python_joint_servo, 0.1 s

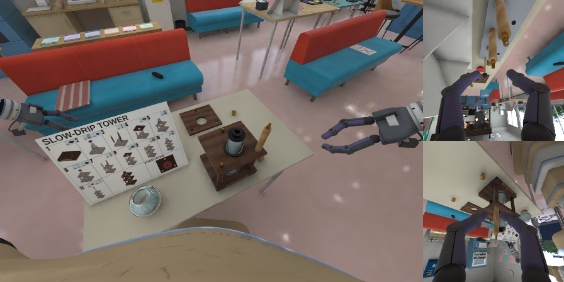R joints 129 76 -118 119 -60 27 -20, 358 -303 301, 18 55 -82, -95 32 0, 19, tips 0 -18 146, 0 18 147. L joints 99 70 -113 54 -55 40 -49, 449 564 202, 42 -39 -82, 68 73 0, 48, tips 0 33 146, 0 -32 146. Torso joints 495. Base. Head 4 54. Camera 94 6 635, 58 4 -81, 7 -100 0
right.servo_j([2.249, 1.330, -2.064, 2.079, -1.041, 0.469, -0.341])
right.gripper.move(0.019)
right.move_thumb(0.000, -0.018, 0.146)
right.move_index(0.000, 0.018, 0.147)
left.servo_j([1.725, 1.230, -1.974, 0.934, -0.968, 0.702, -0.849])
left.gripper.move(0.048)
left.move_thumb(0.000, 0.033, 0.146)
left.move_index(0.000, -0.032, 0.146)
torso.move(0.495)
base.move(0.000, 0.000, 0.000)
head.move(0.071, 0.943)

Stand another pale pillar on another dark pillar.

right.move_index(0.000, 0.017, 0.147)
left.servo_j([1.704, 1.228, -1.966, 0.937, -0.948, 0.699, -0.838])
left.gripper.move(0.046)
left.move_thumb(0.000, 0.031, 0.146)
left.move_index(0.000, -0.029, 0.146)
head.move(0.070, 0.942)
